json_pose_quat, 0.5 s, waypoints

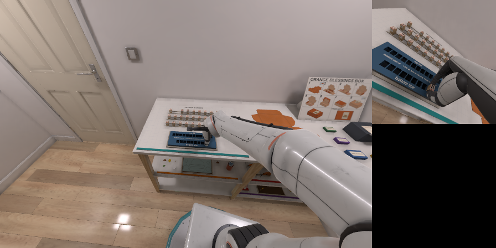R 494 182 50, -2 -2 -100, 99 14 -2, 10, tips 22 43 177, 23 84 179, 9 64 89, -14 61 79, -31 60 72. Base. Camera 19 179 633, 69 19 -70, 27 -96 0
{"arm": {"position": [0.494, 0.182, 0.050], "rotation": [0.001, -0.654, -0.757, 0.015], "gripper": 0.010, "thumb": [0.022, 0.043, 0.177], "index": [0.023, 0.084, 0.179], "middle": [0.009, 0.064, 0.089], "ring": [-0.014, 0.061, 0.079], "little": [-0.031, 0.060, 0.072]}, "base": [0.000, 0.000, 0.000]}

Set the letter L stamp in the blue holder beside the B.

{"arm": {"position": [0.509, 0.191, 0.078], "rotation": [0.000, -0.651, -0.759, 0.015], "gripper": 0.025, "thumb": [0.022, 0.033, 0.177], "index": [0.022, 0.098, 0.178], "middle": [0.009, 0.062, 0.097], "ring": [-0.014, 0.058, 0.087], "little": [-0.030, 0.058, 0.077]}}
